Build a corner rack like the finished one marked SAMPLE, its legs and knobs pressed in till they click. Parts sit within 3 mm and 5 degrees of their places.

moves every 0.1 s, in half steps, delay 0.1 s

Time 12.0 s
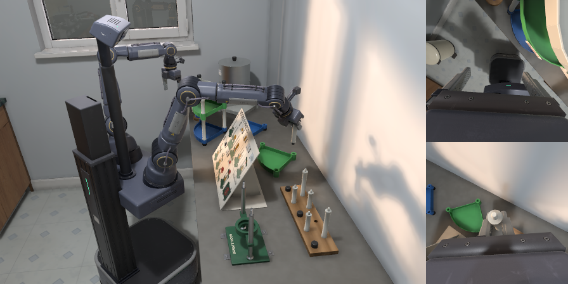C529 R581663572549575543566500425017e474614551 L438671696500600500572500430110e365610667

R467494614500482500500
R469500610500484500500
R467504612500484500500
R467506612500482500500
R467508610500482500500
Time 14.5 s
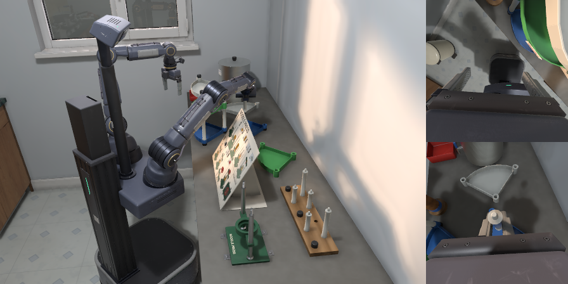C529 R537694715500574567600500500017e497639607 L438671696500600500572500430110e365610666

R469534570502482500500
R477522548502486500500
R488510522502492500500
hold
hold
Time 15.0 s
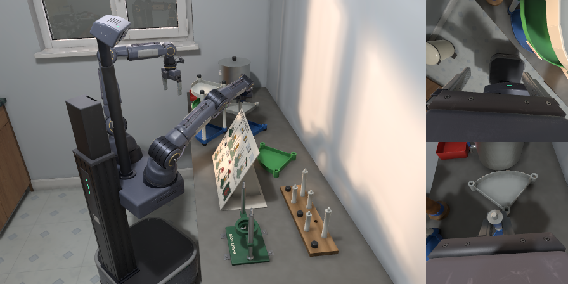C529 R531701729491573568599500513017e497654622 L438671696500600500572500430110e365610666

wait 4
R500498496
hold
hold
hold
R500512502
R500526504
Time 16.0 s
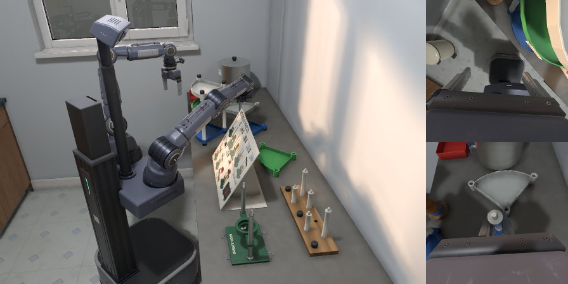C529 R531700729491573568599500512017e497654621 L438671696500600500572500430110e365610666

R498532502
R498528500
R498526498
R498524498
R498522496
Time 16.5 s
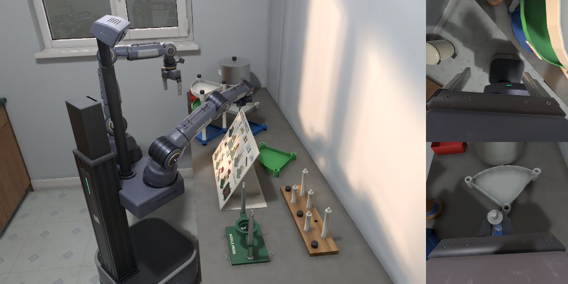C529 R532708730491573568599500512017e498657622 L438671696500600500572500430110e365610666

R498528498
R498532498
R498534498
hold
R498532498
R498520498
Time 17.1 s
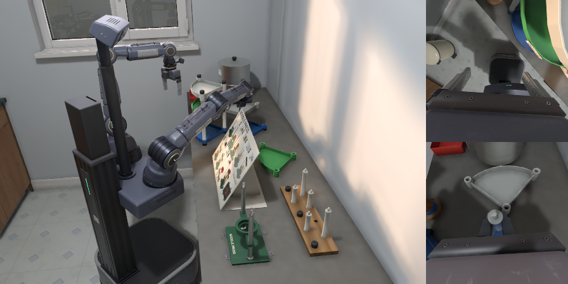C529 R532708730492572569599500512017e498657622 L437671696500600500572500430110e365610667

R498506498
R498498498
R496492498
hold
hold
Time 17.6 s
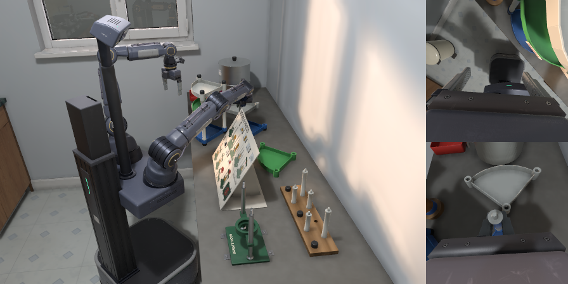C529 R532708730491573568599501512017e498657622 L438671696500600500572500430110e365610666

R500496496500500498500
hold
hold
R498496498
hold
R498500498
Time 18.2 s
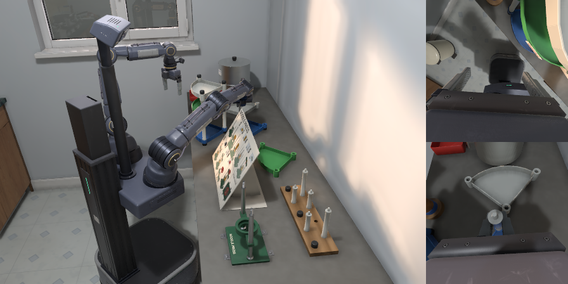C529 R532707730492573568599500513017e498656622 L438671696500600500572500430110e365610666

R498504498500500500519
R498504498
hold
hold
hold
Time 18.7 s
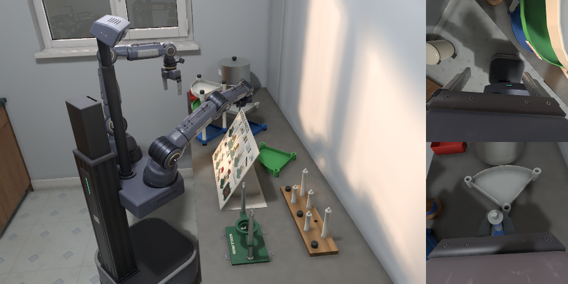C529 R531708730491573568599500513027e498657622 L438671696500600500572500430110e365610666

R500500496
hold
hold
hold
R500476478
R503452456
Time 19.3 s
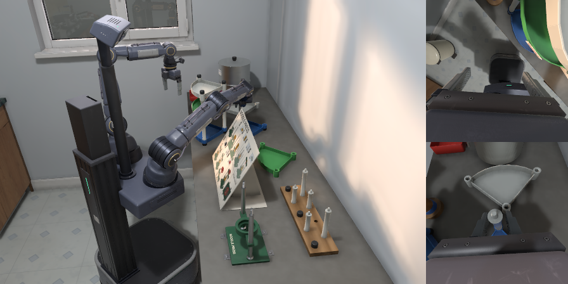C529 R532708729492573568599500513036e498657622 L438671696500600500572500430110e365610666

R509432434
R511436428498502500500
R515450436498504500500
R513470448498504500500
R515484454498504500500e498474470
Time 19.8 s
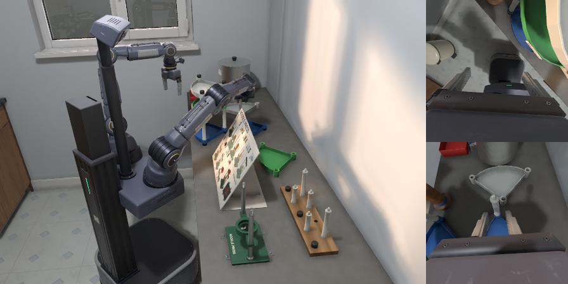C529 R534694715493573568599500511036e499642608 L437671696500600500572500430110e365610666

R519482450498506500506
R527476430498508500500
R533470410498512500500
R537468398498514500500
R537468394496514500500
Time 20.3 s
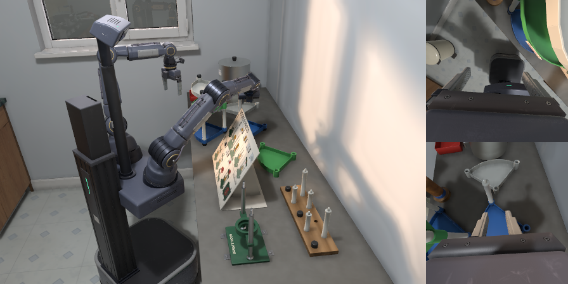C529 R541689698498574567600500504036e498633595 L438671696500600500572500430110e365610666

R537468392496514500500
R533468394496516500500
R533470392496518500500
R531472394496516502500
R531472394496516502500
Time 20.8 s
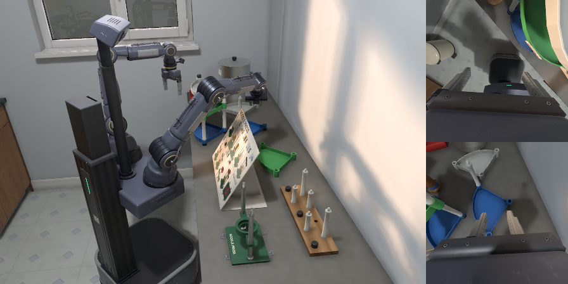C529 R550681670507576564599500489042e492623576 L438671696500600500572500430110e365610666

R529472392498518500500
R527472392498520500500
R527472388498522500500
R525474392496520500500
R525476388496522500500
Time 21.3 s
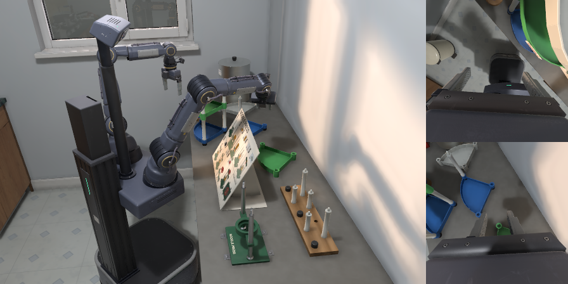C529 R558674641518577561596500472042e484617562 L438671696500600500572500430110e365610667

R523478386498522502500
R521480388498522502500
R521480384498524500500
R519482386498526500500
R517482386498526500500
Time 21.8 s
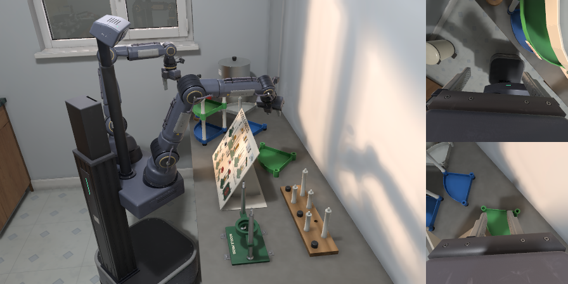C529 R565668611529579554588500453042e474614554 L438671696500600500572500430110e365610667

R517484384498528500500
R515488384500528500500
R515490382500530502500
R513492384500530500500
R511494384498530500500
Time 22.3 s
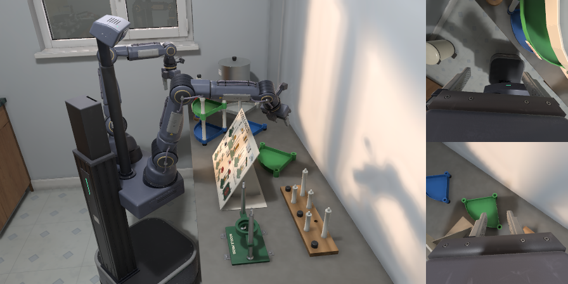C529 R570665580541579545573500432042e467612550 L438671696500600500572500430110e365610667

R509498380498532500500
R509502380500532500500
R509506380500534498500
R509510382500534498500
R507514380500534498500
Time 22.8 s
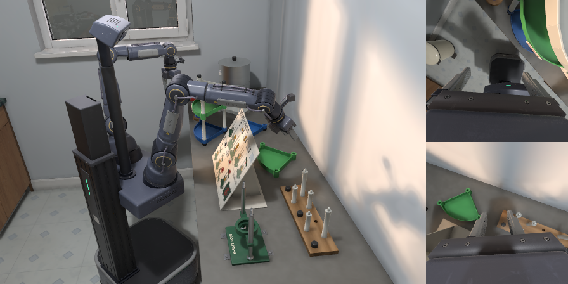C529 R573665549552579531551500414042e466611549 L438671696500600500572500430110e365610667

R507518382500536498500
R507524386500536498500
R507530384500536496500
R509536388500536496500
R509544390500536496500
